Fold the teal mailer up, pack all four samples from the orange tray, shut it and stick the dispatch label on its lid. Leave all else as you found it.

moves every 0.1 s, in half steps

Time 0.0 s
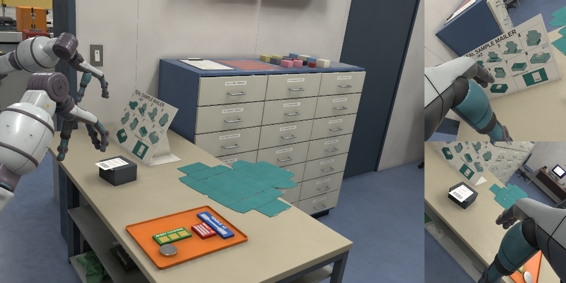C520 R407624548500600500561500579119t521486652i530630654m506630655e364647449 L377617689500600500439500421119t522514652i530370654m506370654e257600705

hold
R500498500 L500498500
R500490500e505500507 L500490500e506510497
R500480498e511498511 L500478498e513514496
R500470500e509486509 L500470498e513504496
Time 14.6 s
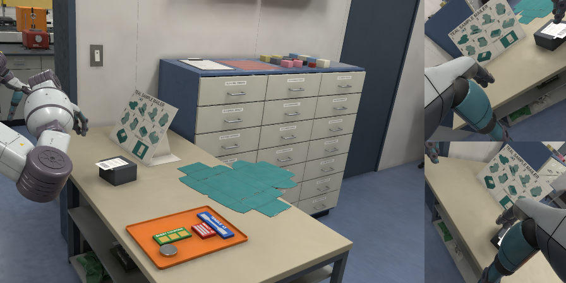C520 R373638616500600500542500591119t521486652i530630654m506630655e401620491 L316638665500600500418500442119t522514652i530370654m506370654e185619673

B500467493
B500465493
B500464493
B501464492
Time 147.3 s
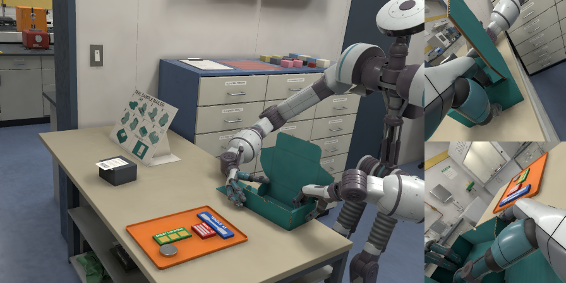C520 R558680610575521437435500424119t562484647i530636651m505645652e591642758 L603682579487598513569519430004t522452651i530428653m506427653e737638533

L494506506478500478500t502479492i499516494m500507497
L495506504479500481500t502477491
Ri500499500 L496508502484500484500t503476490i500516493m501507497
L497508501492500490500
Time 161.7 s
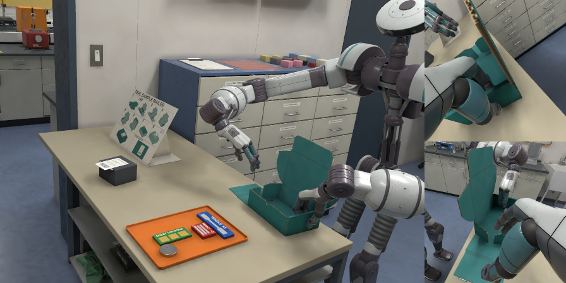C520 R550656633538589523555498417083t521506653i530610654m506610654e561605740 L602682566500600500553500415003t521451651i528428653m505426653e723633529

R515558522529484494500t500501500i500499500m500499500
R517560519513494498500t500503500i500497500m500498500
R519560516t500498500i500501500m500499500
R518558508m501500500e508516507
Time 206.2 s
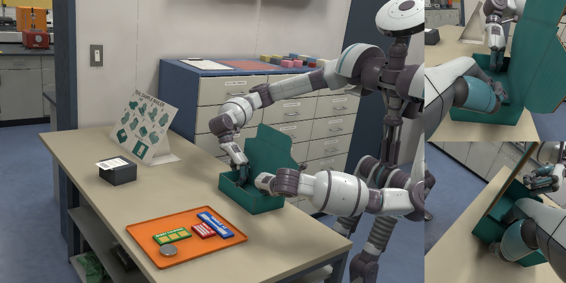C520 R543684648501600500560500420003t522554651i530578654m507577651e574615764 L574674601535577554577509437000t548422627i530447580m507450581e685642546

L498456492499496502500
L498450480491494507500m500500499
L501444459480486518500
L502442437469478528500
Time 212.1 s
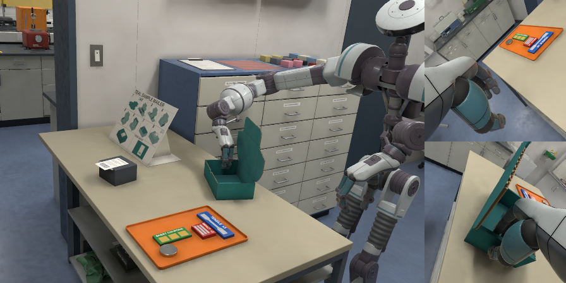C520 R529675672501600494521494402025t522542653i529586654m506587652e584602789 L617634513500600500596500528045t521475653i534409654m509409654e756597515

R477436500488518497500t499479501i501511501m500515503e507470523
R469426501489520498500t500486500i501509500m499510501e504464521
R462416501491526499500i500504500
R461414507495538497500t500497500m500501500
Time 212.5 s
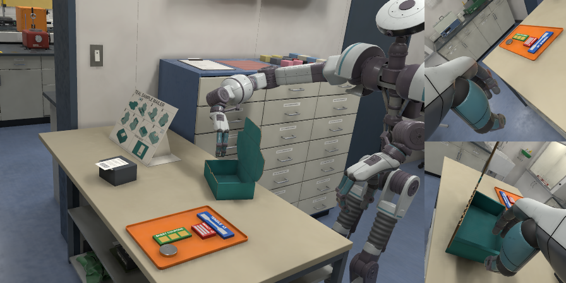C520 R522658672501599487503487401054t521524653i530596655m506600654e585595793 L617634513500600500596500528045t521475653i534409654m509409654e756597515

R458412512499552497500i500499500m500499500
R463418515503560499500i500498500m500498500
R471428518503564499500i500497500m500497500
R478440517505564499500i500498500m500497500
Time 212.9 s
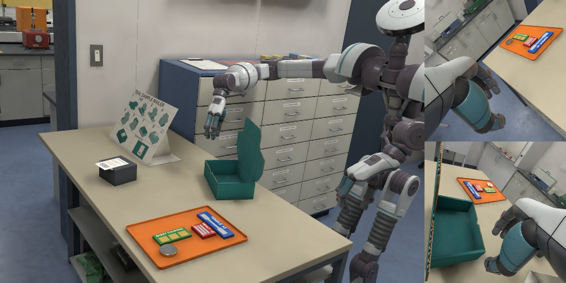C520 R515641676498599489459489410053t521523653i530594655m506597654e587585799 L617634513500600500596500528045t521475653i534409654m509409654e756597515

R482448515507560500500m500497500
R488462512506548501500m500497500
R492472509506536501500
R497486505504520500500 L500500500
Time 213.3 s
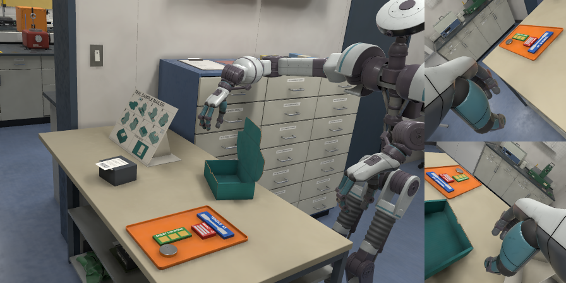C520 R512633678496600494432493427051t521523653i530593655m506594654e588581801 L617634513500600500596500528045t521475653i534409654m509409654e756597515

hold
hold
hold
B501500496
B504501485
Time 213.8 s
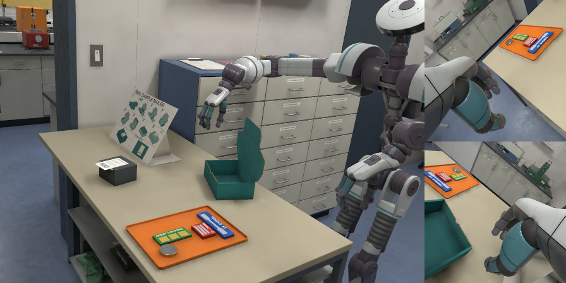C520 R512633679495600495431493428051t521523653i530593655m506594654e588581801 L617634514500600500596500527045t521475653i534409654m509409654e755597515

B507503468
B511504452
B514504441
B516504434
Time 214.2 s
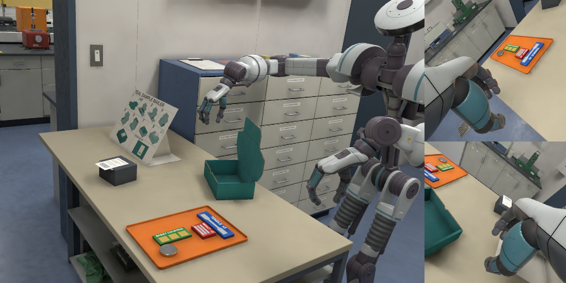C520 R511633700495600496422493438051t521523653i530593655m506594654e602581812 L594634523500600500599500515045t521475653i534409654m509409654e731597506

B516504431
B516504434
B514504441
B511503452
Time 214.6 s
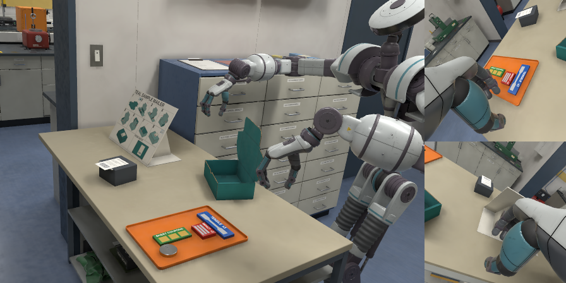C520 R515633732494600496412493454051t521523653i530593655m506594654e626581824 L561634542501600500600499495045t521475653i534409654m509409654e692597499

B507502467
B504501484
hold
hold
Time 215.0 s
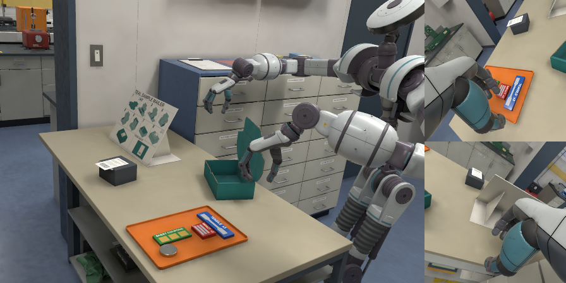C520 R517633743494600497409493460051t521523653i530593655m506594654e634581827 L551634550501600500599499489045t521475653i534409654m509409654e680597499

hold
hold
hold
R500506500 L500506500
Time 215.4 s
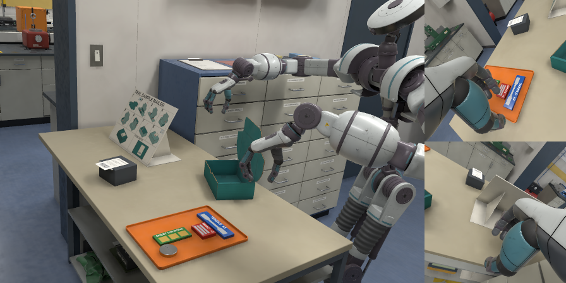C520 R517633742494600497409493459051t521523653i530593655m506594654e634581827 L552634550500600500599500489045t521475653i534409654m509409654e680597499

R500524500500500498500e498522500 L500524500500500498500e498520500
R502546500501500496500e494546499 L502544500501500496500e494542499
R502564498e494560501 L502562502e494556497
R498554500e497558504 L498554500e497554495
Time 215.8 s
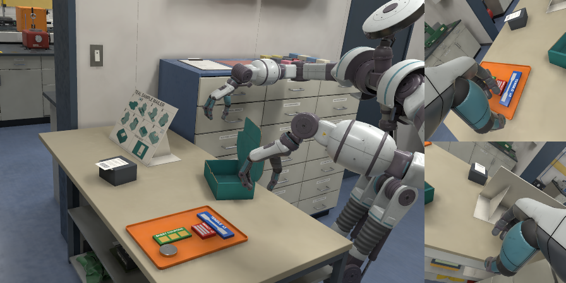C520 R518643742496600497409495460051t521523653i530593655m506594654e633590827 L552643550502600501599498489045t521475653i534409654m509409654e680605499

R500544500e497552504 L500546500e497550495
R502538500e497546504 L502538500e497546495
R500530500e497542504 L500530500e497542495
R500530500e497542504 L500530500e495542495
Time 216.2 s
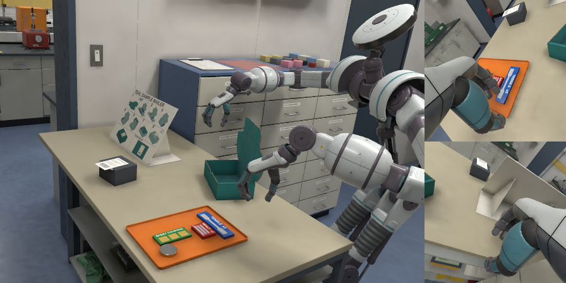C520 R518652742495600497409495460051t521523653i530593655m506594654e633600828 L552652550502600500599498489045t521475653i534409654m509409654e679615498

R498528500500500502500e499544504 L498528500500500502500e497544495
R498520500e499544504 L498520500e495544495
R498504500500500502500e500532502 L498506500500500502500e494530497
Re500516500 L498496500
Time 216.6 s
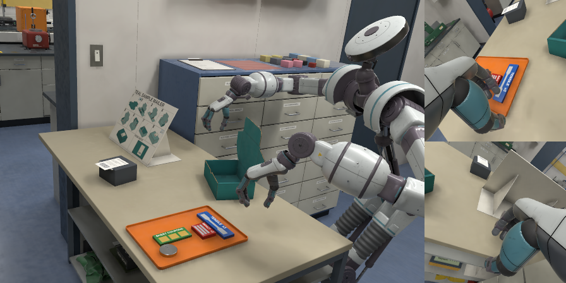C520 R517656742494600497409494460051t521523653i530593655m506594654e633609828 L552657550501600500599499489045t521475653i534409654m509409654e678623497

hold
R500504500
hold
Lt500501500
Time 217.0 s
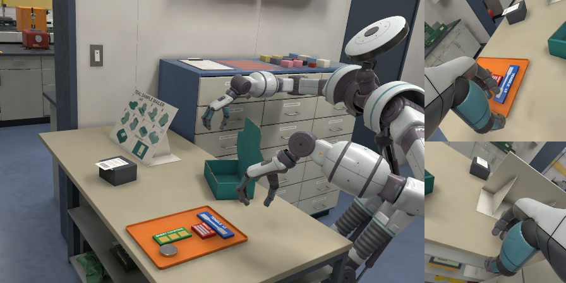C520 R517655742494600497409493460051t521523653i530593655m506594654e633609828 L551656550501600500599500489045t521475653i534409654m509409654e678623497

L486504496500504500500t500504500i500496500m500496500
L463506491500512500500t500508500i500493500m500492500
L435512485500522500500t500510500i500490500m500490500
L412514480500530500500t500510500i500491500m500491500
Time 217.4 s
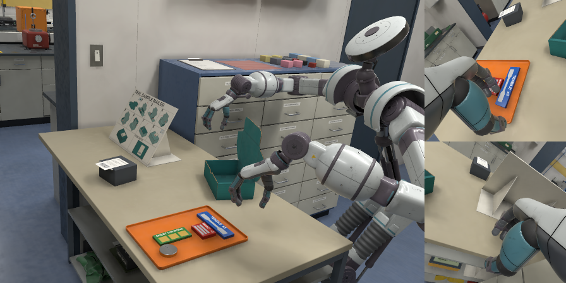C520 R518655742494600497409493460051t521523653i530593655m506594654e632609828 L544657548500600500598500480059t521482653i534402654m509402654e671629499

L396518478500534498500t500506500
L390518477500536498500
R500502500 L388518476500538500500
L388516476500538500500
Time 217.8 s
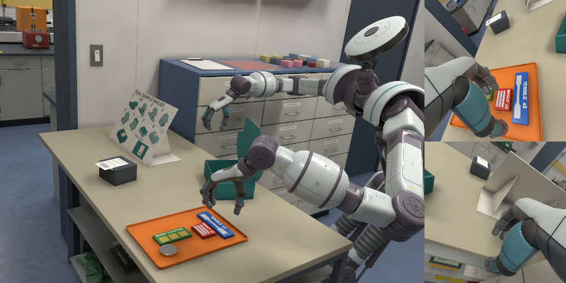C520 R517655742494600497409494460051t521523653i530593655m506594654e632609828 L521661543502600501589498454070t521487653i534397654m509397654e648637508

L386516476500538500500
L386518476498538502500
L392518477498536502500
L400514478498534502500
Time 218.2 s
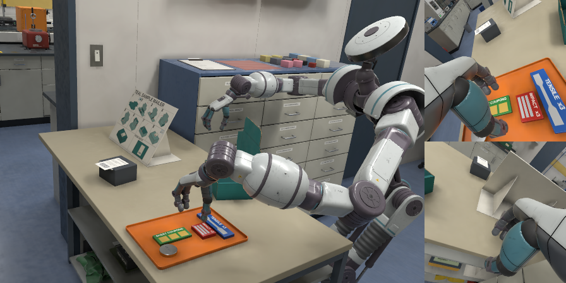C520 R517655742494600497409494460051t521523653i530593655m506594654e632610828 L497664537503600501572498431070t521487653i534397654m509397654e620635522

L418512481498528502500
L439510486498520500500
L463506491496512499500
L485502494496504501500
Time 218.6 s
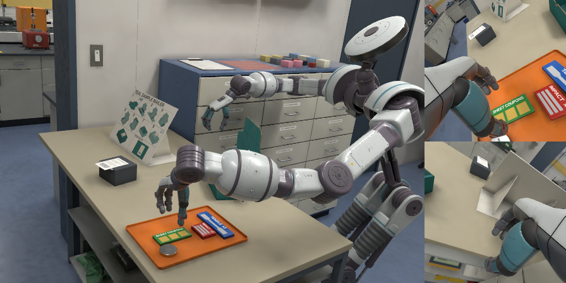C520 R517655742494600497409494460051t521523653i530593655m506594654e632609828 L483666535503600501559498420070t521487653i534397654m509397654e601626534

L499502496
hold
hold
hold
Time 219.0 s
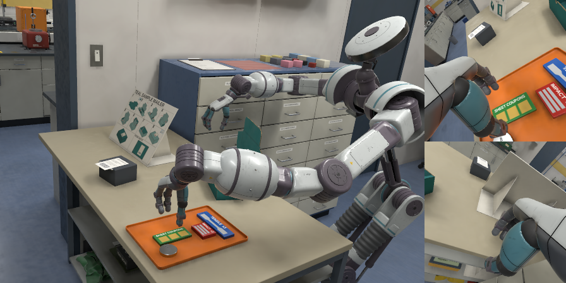C520 R517655742494600497409493460051t521523653i530593655m506594654e632609828 L483666534503600499560498420070t521487653i534397654m509397654e601626534

hold
hold
L502502500
hold
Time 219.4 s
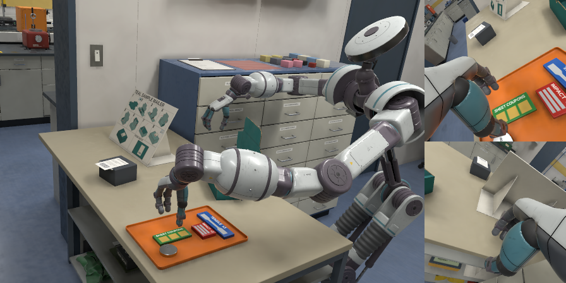C520 R517655742494600497409493460051t521523653i530593655m506594654e632609828 L483667534503600499560498420070t521487653i534397654m509397654e601626534

hold
hold
L496524501
L494548503
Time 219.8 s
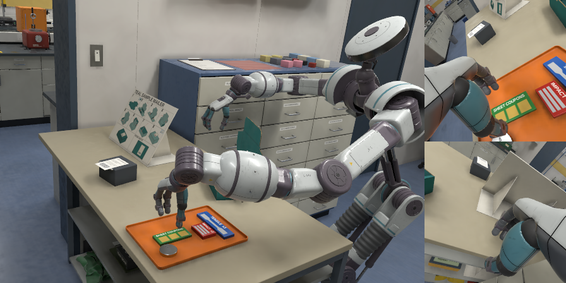C520 R517655742494600497409493460051t521523653i530593655m506594654e632609828 L482670534503600499560498420070t521487653i534397654m509397654e601627534

L494560503
L494552501
L498546500
L500540500
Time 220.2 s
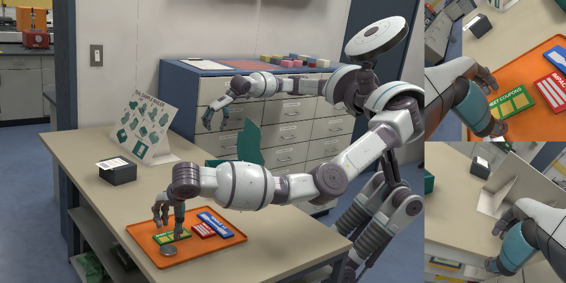C520 R517655742494600497409493460051t521523653i530593655m506594654e632609828 L481680535503600499560498420070t521487653i534397654m509397654e600630537

L502536500
L500530500
L500518500
hold
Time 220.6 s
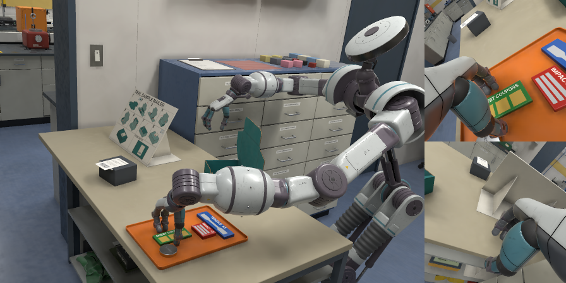C520 R517655742494600497409493460051t521523653i530593655m506594654e632609828 L482685535502600499560498420070t521487653i534397654m509398654e600632538

Lm500498501
hold
Lt500496500i500502500m500501501
Lt500494500i500505500m500504501
Lm500504501
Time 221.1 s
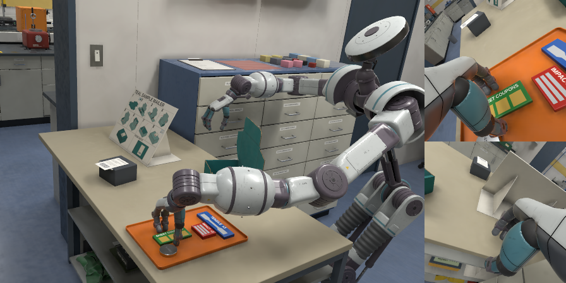C520 R517655742494600497409493460051t521523653i530593655m506594654e633609828 L482685535502600500560499420066t521485653i534399654m509398654e600632538

Lt500496500i500505500m500505500
L501510496t500496500i500505500m500505500
Li500505500
Lt500497500i500505500m500504500
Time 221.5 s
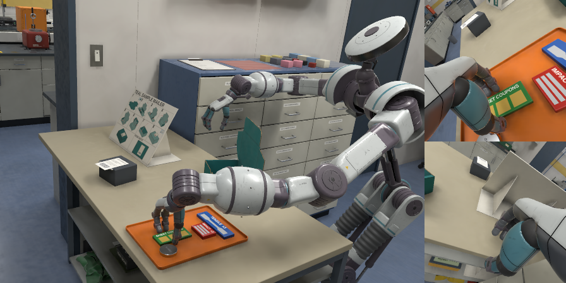C520 R517655743494600497409493460051t521523653i530593655m506594654e633609828 L481685535501600500560499420057t521480653i534403654m509403654e600632538

Lt500496500i500505500m500504500
Li500505500m500504500
Lt500501500m500504501
Li500505500m500499501
Lt500494499i500503500m500502500
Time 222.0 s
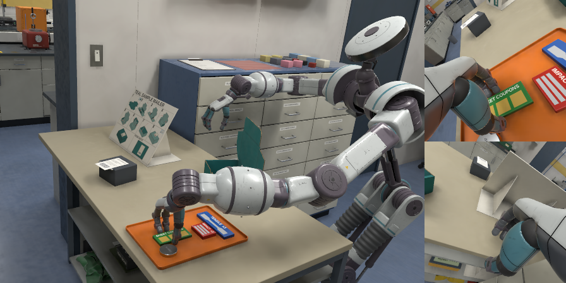C520 R517655743494600497409493460051t521523653i530593655m506594654e632609828 L481685535502600500560499420053t521480653i534407655m509406654e600632539

Lt502477496i499508499m500509498
Lt503464491i498515497m499516496
L503508496t504462490i498518496m499518495
L500504498t504462489i498521495m499520494
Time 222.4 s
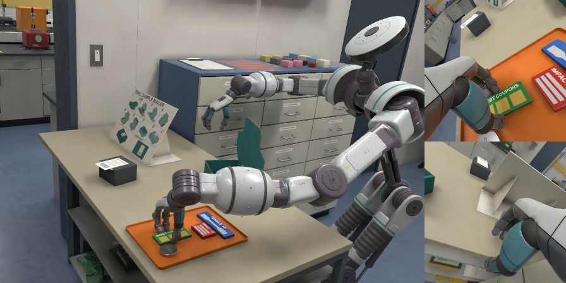C520 R517655742494600497409493460051t521523653i530593655m506594654e632609828 L482685535502600500560499420048t521475653i534407655m509406654e600632538

L500496498t504463489
L500478498
L503460496t504465489i498520496m500519495e502480486
L500436498t504465489e500472484
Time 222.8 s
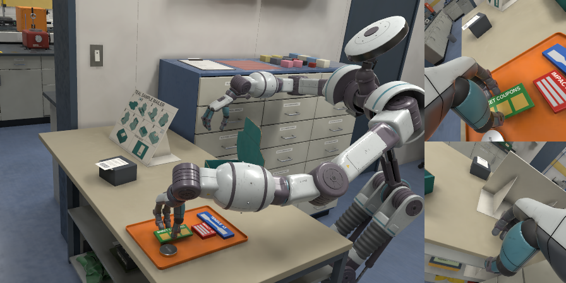C520 R517655742494600497409493460051t521523653i530593655m506594654e632609828 L482679534503600499560497420037t521470653i533414654m509412653e600630537

L502422502e498472486
L506432517502504500500e502484488
L509440536502506500500t506464488i499514497m499514496
L519450563500508498500
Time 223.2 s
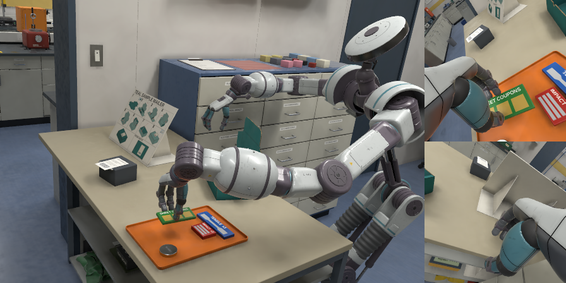C520 R517655742494600497409493460051t521523653i530593655m506594654e633609828 L483665540502600499557498418037t520470653i534414654m509412653e601627534

L528456587502512498500
L532462603502514498500
L535466612503514496500
L536472616505516497500
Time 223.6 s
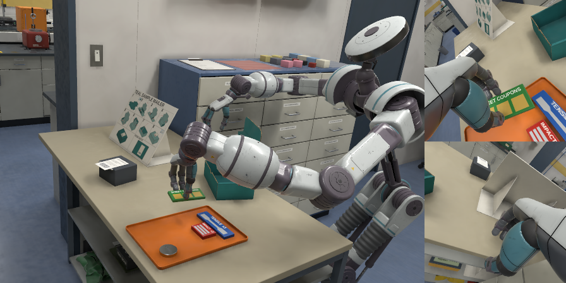C520 R517655742494600497409493460051t521523653i530593655m506594654e632609828 L490656563503600499549498413037t520470653i534414654m509412653e604631534

L536480616504516499500
L536488616505516497500e498520516
L534490616505516497500
L533496614503516496500t507464487
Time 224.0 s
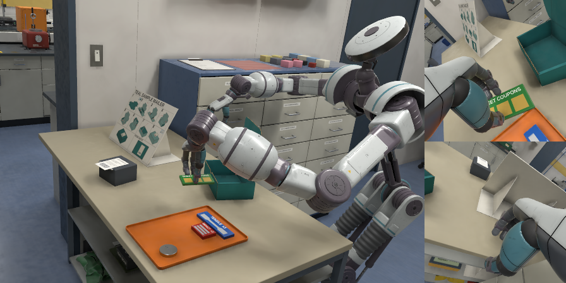C520 R517655742494600497409493460051t521523653i530593655m506594654e632609828 L497653587504600501538499407037t520470653i534414654m509412653e603636537

L531502611502516498500
L527500609504516499500
L526500607505516497500
L528502607505516497500
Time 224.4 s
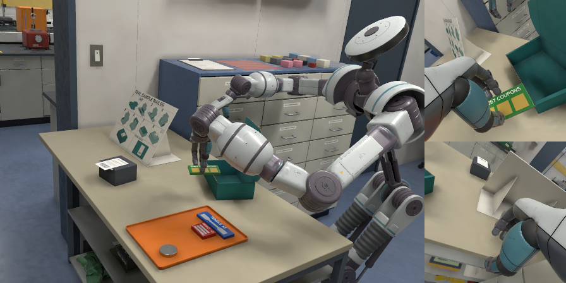C520 R517655742494600497409494460051t521523653i530593655m506594654e632609828 L503654608505600502528500404037t521470653i534414654m509412653e600640544

L530504607502516498500
L534502606502514498500
L539502600502512498500e487514533
L545506583
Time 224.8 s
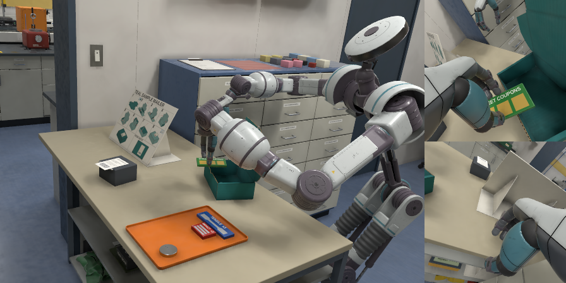C520 R517655742494600497409494460051t521523653i530593655m506594654e632609828 L511654633506600502517501401037t521470653i534413654m509412653e596644553

L554510564502504500500
L567520540
L576524521
L566522505t507463487i497515496
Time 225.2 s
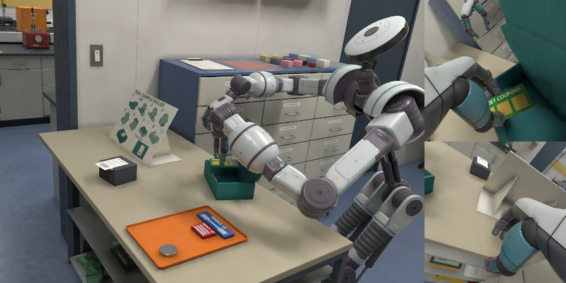C520 R517655742494600497409493460051t521523653i530593655m506594654e632609828 L525659641506600502516501401037t521470653i534413654m509412653e601651552

L546516500
L523510497
L506504499
L500500500500500498500
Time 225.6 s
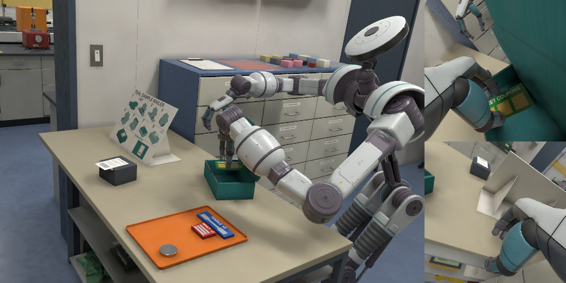C520 R517655742494600497409493460051t521523653i530593655m506594654e633609828 L530660641506600503516502401037t522470653i533413654m509412653e605654549

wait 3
L500498500
hold
L500498500
hold
hold
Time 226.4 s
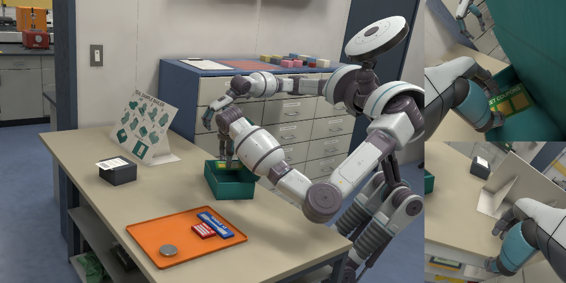C520 R517655742494600497409493460051t521523653i530593655m506594654e632609828 L530660641506600503516502401037t522470653i533413654m509412653e605653549

Le498486488
Le494462467
Le494444455
Le494438455
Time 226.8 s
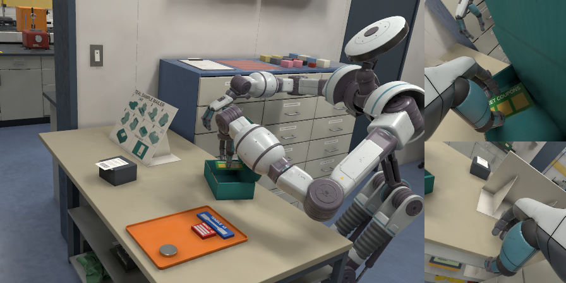C520 R517655742494600497409493460051t521523653i530593655m506594654e632609828 L530660641506600502516501401037t522470653i533413654m509412653e604646544

L500498500e494438457
Le493438461
Le495436465
Le494436467
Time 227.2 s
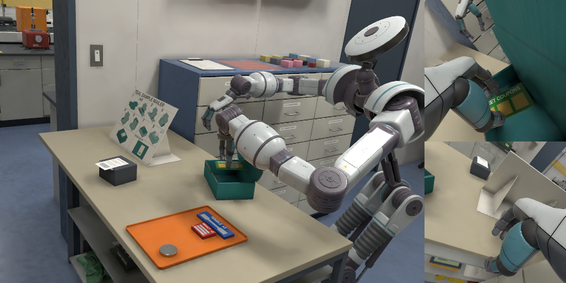C520 R517655742494600497409493460051t521523653i530593655m506594654e632609828 L530660641506600502516501401037t522470653i533413654m509412653e603633536

Le494436471
Le495438475
Le495436479
Le496446483
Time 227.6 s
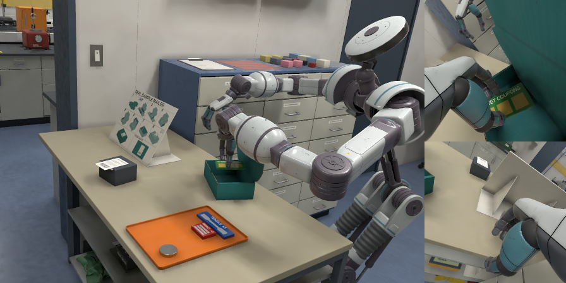C520 R517655742494600497409493460051t521523653i530593655m506594654e632609828 L530660641506600502516501401037t522470653i533413654m509412653e601619530

hold
hold
hold
hold
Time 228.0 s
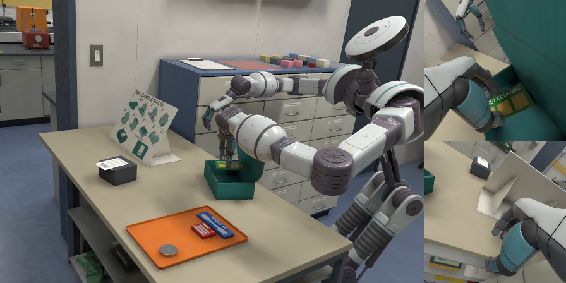C520 R517656742494600497409493460051t521523653i530593655m506594654e633609828 L530660641506600503516502401037t522470653i533413654m509412653e601616529

L500520498
L500542498
L500556500
L500560500e506522503
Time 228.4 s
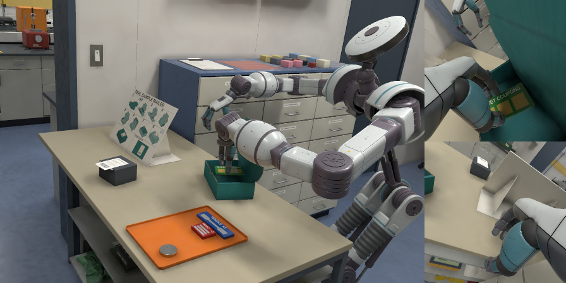C520 R517655742494600497409493460051t521523653i530593655m506594654e633609828 L530668641507600503516502401037t522470653i533413654m509412653e602620530

L500560500e506522501
L500554500e506522503
L502544500e506520503
L500530500e504512503
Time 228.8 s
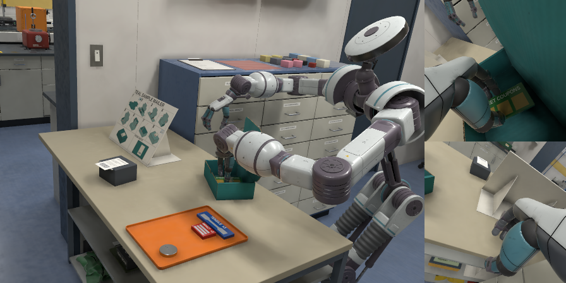C520 R517655742494600497409493460051t521523653i530593655m506594654e632609828 L530679641507600503516502401037t522470653i533413654m509412653e603624531

L500528500t505463487i499515496m499513497
L500524500
L500514500
hold
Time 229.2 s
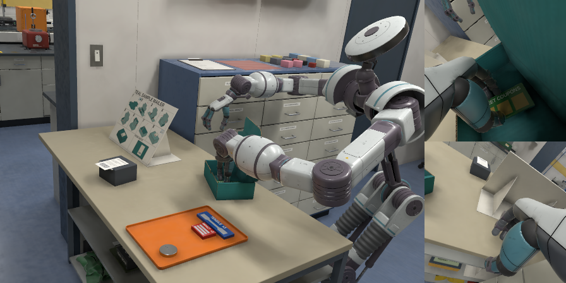C520 R517655742494600497409493460051t521523653i530593655m506594654e632609828 L530683641506600503516501401037t522470653i534413654m509412654e603626531

hold
hold
L500506500502500498500t502481495i499508498m499507498
Lt499500500i500501500m500501500
Lt500501500i500499500m500499500
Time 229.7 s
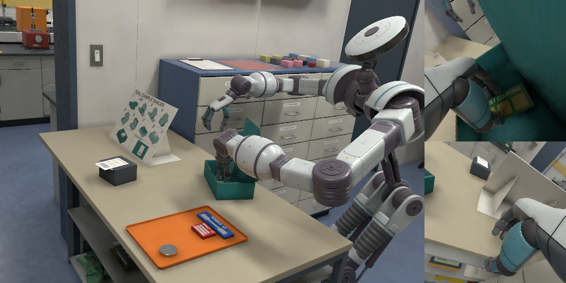C520 R517655742494600497409493460051t521523653i530593655m506594654e632609828 L530683641507600503516502401038t522471653i534412654m509412654e603626531

hold
Lt500501500i500499500m500499500
Lt500502500i500499500m500499500
Lt500507500i500495500m500495500
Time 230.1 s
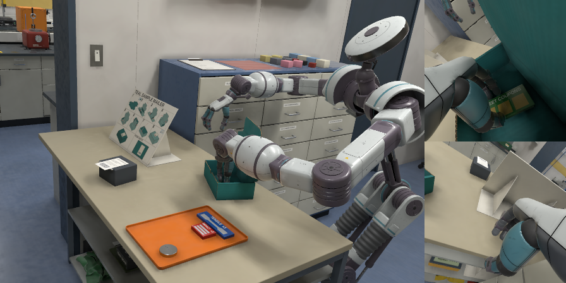C520 R517655742494600497409493460051t521523653i530593655m506594654e632609828 L530683641507600503516502401040t522471653i534411655m509410654e603626531

Lt500513500i500492500m500492500
Lt500517500i500490500m500489500
Lt499521500i500489500m500489500
Lt499516500i500489500m500489500
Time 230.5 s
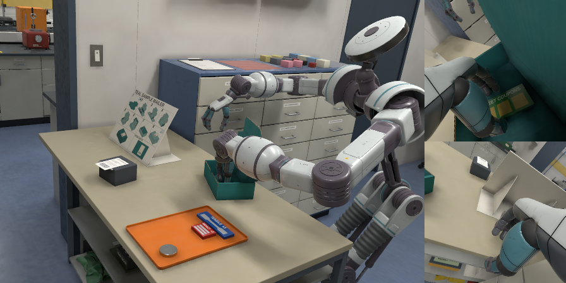C520 R517656742494600497409493460051t521523653i530593655m506594654e632609828 L530684641507600503516502401067t522487653i534400655m509399654e604626531

Lt500508500i500489500m500489500
Lt500505500i500489500m500489500
Li500492500m500491500
Li500496500m500496501
